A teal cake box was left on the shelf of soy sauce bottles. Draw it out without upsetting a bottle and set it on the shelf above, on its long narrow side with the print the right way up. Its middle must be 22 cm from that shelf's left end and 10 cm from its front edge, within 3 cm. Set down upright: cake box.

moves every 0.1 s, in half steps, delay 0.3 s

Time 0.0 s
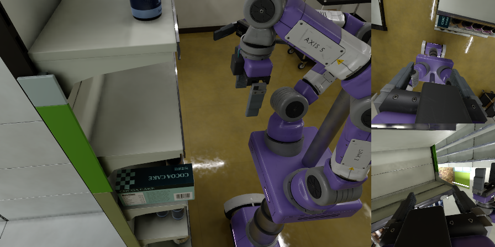C547 R527599417415507447553501415094e650612446 L535606361500600500492500600094e593587336

hold
R500508494507494498500 L500500497
R499518486517484496500 L500500494
R496528478525476493500 L501500490
R496534475531470490500 L501500484
R496544469538466491500 L500500479
R496552466545460492500 L502500474
R494558465549458493500 L501500469
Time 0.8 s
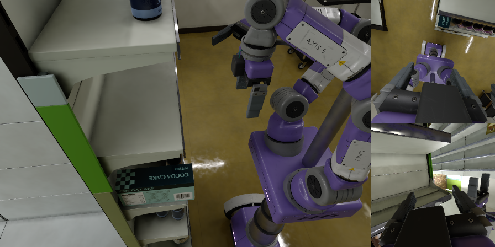C547 R527604414423518438564511424094e646610447 L535606359500600500492500600094e594587335

R494562465551456495500 L501500466e509500481
R493566464552456496500 L504500463e512500487
R491568465552458499500 L504500463e512500489
R491570468553460505500 L502500462e511500491
R490574469553458507500 L502500462e512500492
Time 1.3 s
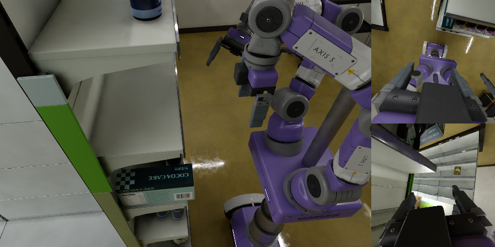C547 R526619405452552430587532463094e630600451 L535606351500600500492500600094e595587330

R487576469553460510500 L504500463e511500494
R483576468552460512500 L503500464e511500497
R482578470552460514500 L503500467e508500500
R479580470550460519500 L503500470e507500498
R479580470549460523500 L503500476e506500500
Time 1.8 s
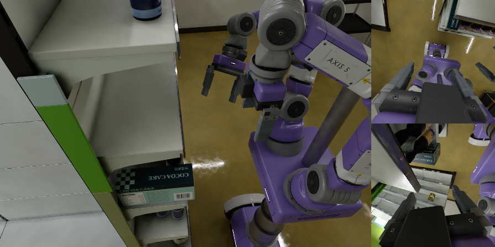C547 R523639396471581449589543518094e612594451 L536606341500600500492500600094e598587327

R477582471548462525500 L502500480e504500501
R476584470548462527500 L502500486e501500501
R472584469545460530500 L500500492e501500501
R470584467543460533500 L498500496
R470586467541460535500
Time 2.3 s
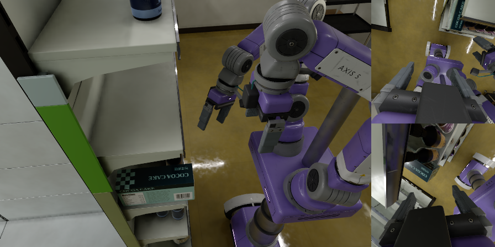C547 R517661388468592480564537567094e594591447 L537606334500600500492500600094e600587327

R470584465537460536500
R468584463536460538500
R471576466532464537500
R476564470524468533500
R480552477518474527500
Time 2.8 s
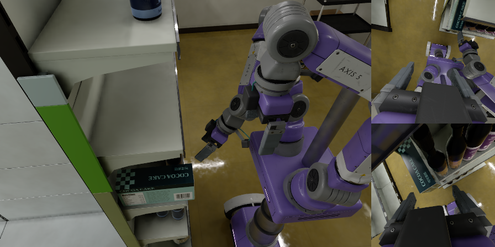C547 R509684378443582497522519596094e571592437 L537606333500600500492500600094e600587327

R484546482517478523500
R489530488509484517500
R494514495
hold
hold
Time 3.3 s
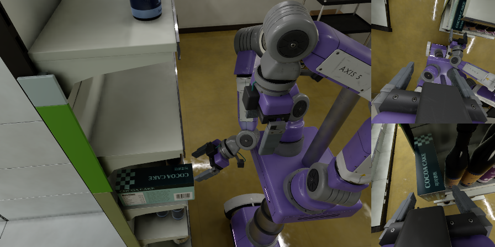C547 R503700371425566495493500600094e550601420 L537606333500600500492500600094e600587327

hold
hold
R483508495501500501500
R464516489
R450528490
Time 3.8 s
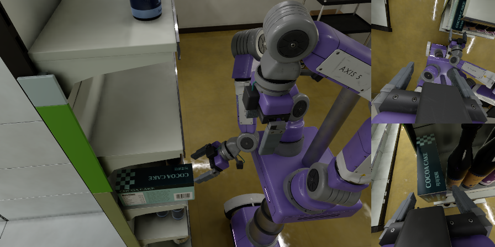C547 R503700370424564493492500600094e548602419 L537606333500600500492500600094e600587327

R444536493
R444532493
R447524490
R446518488500500500500
R443516489
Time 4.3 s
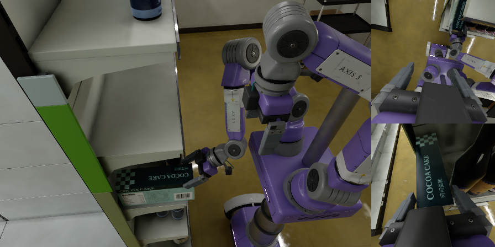C547 R491707368423564494492499600094e541608416 L537606333500600500492500600094e600587327

R447512493
R457508496
R474504498
Re501498493
hold
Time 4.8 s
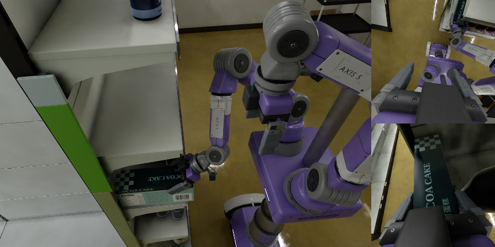C547 R477711366424564494492499600094e534615415 L537606333500600500492500600094e600587327

R501498499500500500460 L501500499
R500500500500500500460
R500500500500500500460
hold
R501500499500500500460
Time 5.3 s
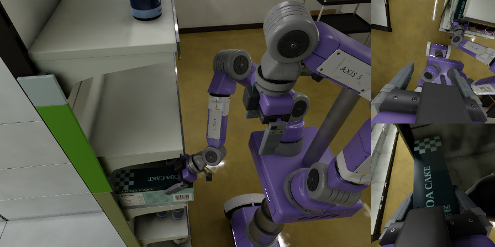C547 R475711365424564494492499600094e534616414 L537606333500600500492500600094e600587327

R500500500500500500490
R500500500500500500490
R500500500500500500490
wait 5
R517488499499500499500
R535474497
R561458493
R580448492
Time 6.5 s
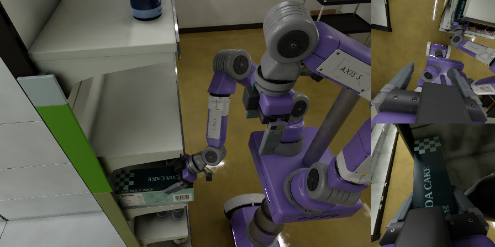C547 R475711366424564494492499600088e534616414 L537606333500600500492500600094e600587327

R593444493
R596446493
R596446493
R594446491
R594446491
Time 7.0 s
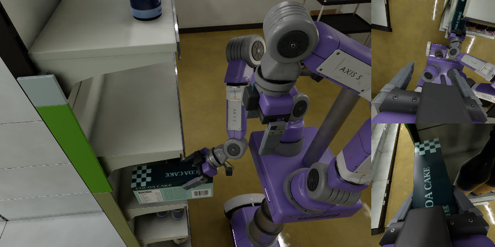C547 R495700364424565494492500600088e544606415 L537606333500600500492500600094e600587327

R597446491
R597446491
R596446493
R596448493
R596446493
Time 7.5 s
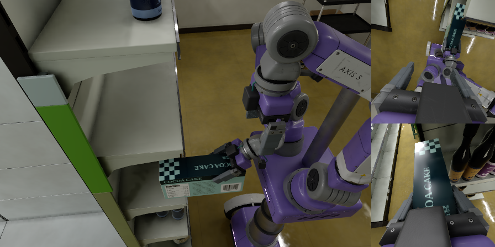C547 R521686362424565494492500600088e560595417 L537606333500600500492500600094e600587327

R587438503
R572428519
R542422546
R513418566
R498416574
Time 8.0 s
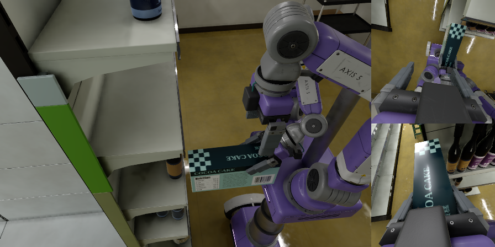C547 R546671362425565494492500600088e577589423 L537606333500600500492500600094e600587327

R494414575
R495414574
R494416575
R494416575e554554565
R492416577e537550555
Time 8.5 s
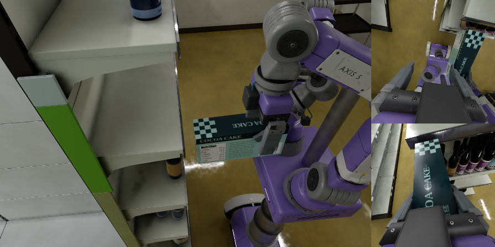C547 R549650380425566493491500600088e605593453 L537606333500600500492500600094e600587327

R492416574
R492416574
R495418571
R495424565
R494442551
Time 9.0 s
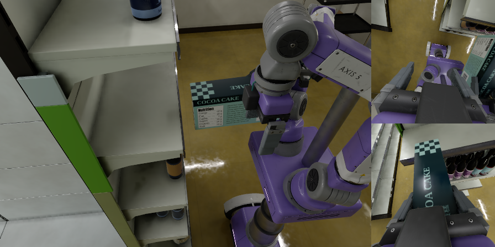C547 R547628400425566493491500600088e619607470 L537606333500600500492500600094e600587327

R495460536
R497478519
hold
R500496500
hold
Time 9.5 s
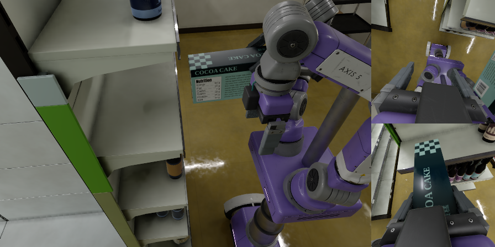C547 R546614414424565494492500600088e623612474 L537606333500600500492500600094e600587327

R496496499500500503500
R480496498499500507500
R459496495499500510500
R430496493500500508500e475480488
R406498493e461466481
R393500492
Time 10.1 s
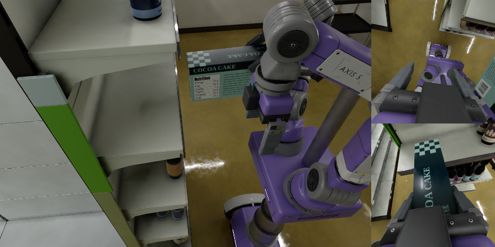C547 R544613414423564494492500600088e623612474 L537606333500600500492500600094e600587327

R391500493
R392500491
R393500492
R393500492
R395502494
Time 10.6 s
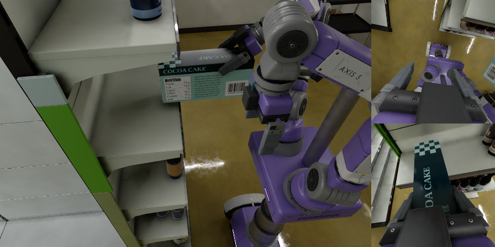C547 R519614412422562493492500600088e613603468 L537606333500600500492500600094e600587327

R399504492
R403506493
R415508493
R430512496
R460516496
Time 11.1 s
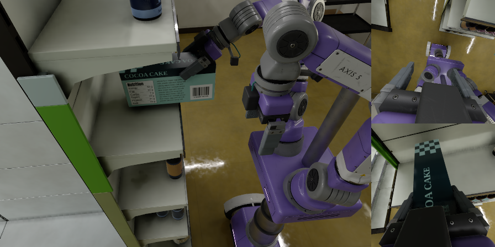C547 R491615410421562494492500600088e598594455 L537606333500600500492500600094e600587327

R487516499
hold
hold
R500500500
hold
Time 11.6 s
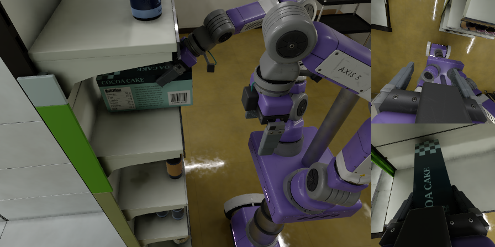C547 R475619408421561494492500600088e588591447 L537606333500600500492500600094e600587327

R500498500
L500498500
hold
L500500500
R500500500500500500510
hold
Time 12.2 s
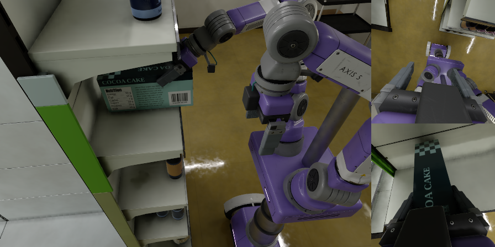C547 R476619408421561493492500600088e588591447 L537606333500600500492500600094e600587327

hold
hold
hold
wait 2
R516496501
R536488503
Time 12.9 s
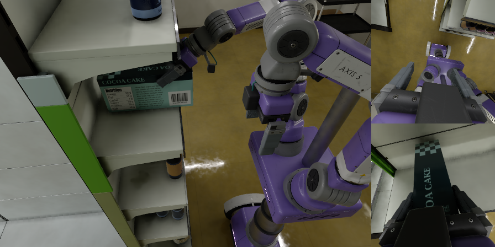C547 R476619408421561493492500600094e588591447 L537606333500600500492500600094e600587327

R561476504
R582468507
R592464508
R597464507
R594464507
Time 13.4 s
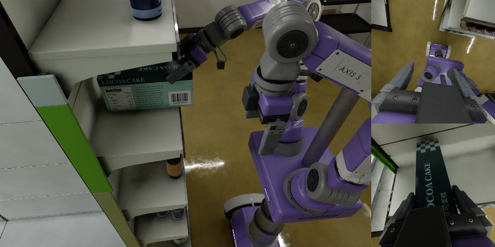C547 R485616409421561493492500600094e593592451 L537606333500600500492500600094e600587327

R591466507
R574472505
R553480505
R527490500
R508498500
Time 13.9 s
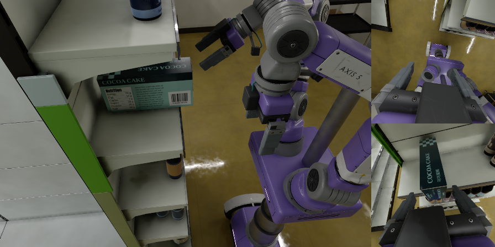C547 R510606411421560493492500600094e607598462 L537606333500600500492500600094e600587327

hold
hold
hold
hold
hold
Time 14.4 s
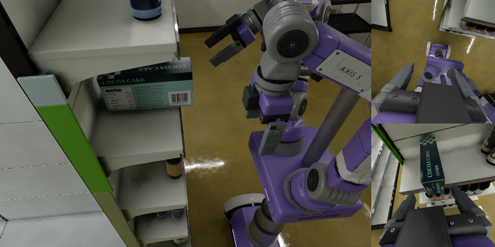C547 R515604412421561493492500600094e610600464 L537606333500600500492500600094e600587327

hold
hold
hold
hold
hold
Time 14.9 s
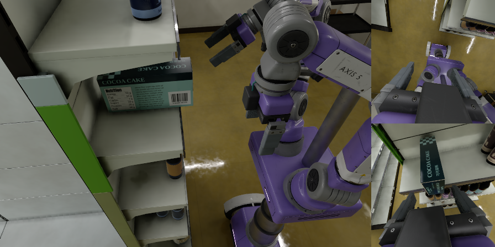C547 R515604412421561493492500600094e610600464 L537606333500600500492500600094e600587327

hold
hold
hold
hold
hold
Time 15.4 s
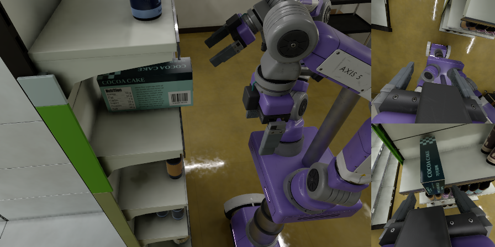C547 R516604412421561493492500600094e610600464 L537606333500600500492500600094e600587327

done
